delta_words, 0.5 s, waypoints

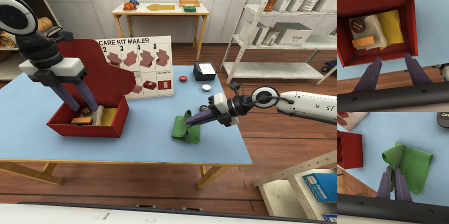R 92 423 294, -71 69 14, 67 73 -13, 9. L -291 318 287, 0 100 0, 100 0 -5, 58. Base. Head 3 50. Camera 490, 0 77 64, 100 0 0

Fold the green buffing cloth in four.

R right 20 down 32 near 4 tipaway 2 tipleft 8 close 4 L right 0 B500500500 E501500
